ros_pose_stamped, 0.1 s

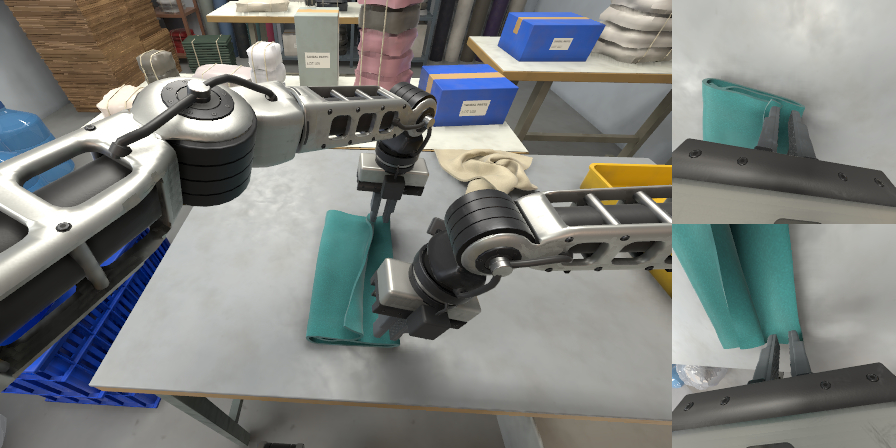R 300 -59 773, -1 30 -95, 1 -95 -30, 14. L 527 -60 774, 0 8 -100, 1 -100 -8, 14. Base. Head 3 46. Camera 121 4 1163, 70 4 -72, 5 -100 0
right_pose: {position: {x: 0.2998, y: -0.0590, z: 0.7727}, orientation: {x: -0.988, y: -0.005, z: 0.007, w: 0.152}}
right_gripper: {position: 0.0137}
left_pose: {position: {x: 0.5275, y: -0.0605, z: 0.7736}, orientation: {x: -0.999, y: -0.007, z: -0.001, w: 0.042}}
left_gripper: {position: 0.0135}
base: {forward: 0.0000, left: 0.0000, turn_left: 0.000}
head: {pan: 0.051, tilt: 0.800}

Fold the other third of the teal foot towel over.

right_pose: {position: {x: 0.2997, y: -0.0687, z: 0.7796}, orientation: {x: -0.995, y: 0.006, z: 0.004, w: 0.101}}
right_gripper: {position: 0.0197}
left_pose: {position: {x: 0.5259, y: -0.0666, z: 0.7801}, orientation: {x: -1.000, y: -0.020, z: -0.003, w: -0.004}}
left_gripper: {position: 0.0175}
head: {pan: 0.049, tilt: 0.800}
